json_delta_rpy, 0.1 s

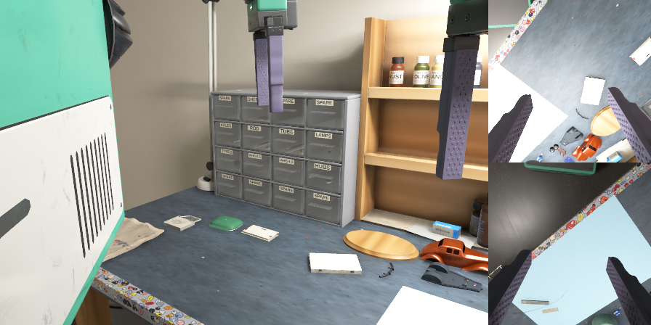R 384 72 287, 0 0 -100, 0 100 0, 80. L 286 394 317, 3 1 -100, -4 100 1, 80. Camera 188 -158 367, 10 96 -25, 99 -11 -2

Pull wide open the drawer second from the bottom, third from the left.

{"left": {"position": {"x": 3.2, "y": 18.2, "z": -9.7}, "rotation": {"roll": 0.9, "pitch": -2.1, "yaw": 2.3}}}
